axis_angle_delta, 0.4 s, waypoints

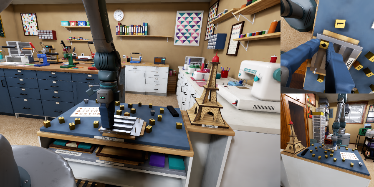R 454 48 47, -3 -2 -100, 97 23 -4, 22. Base. Camera 11 -259 340, 89 35 -30, 38 -92 3

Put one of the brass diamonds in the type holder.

position: 0.0 0.1 0.0; rotation: 0.96 0.29 -0.01 0.5; gripper: 3.7
base: 0.0 0.0 0.0
